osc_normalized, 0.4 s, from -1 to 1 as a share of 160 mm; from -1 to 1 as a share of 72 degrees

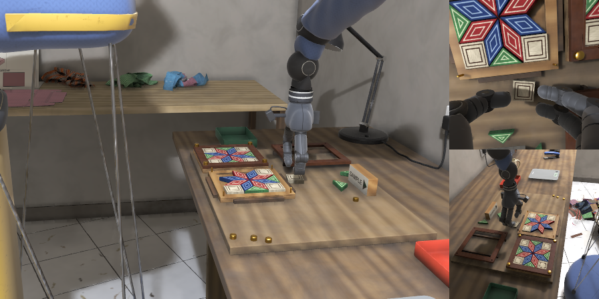R 607 68 51, 0 0 -100, 32 95 0, 39, tips 0 -32 159, 15 30 161, -15 30 161. Camera 3 -1044 497, 33 89 -30, 94 -34 3

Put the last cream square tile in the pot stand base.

[-0.001, -0.002, -0.126, 0.000, 0.001, -0.007, 0.44, 0.000, -0.008, 0.000, 0.000, 0.006, 0.000, 0.000, 0.006, 0.000]
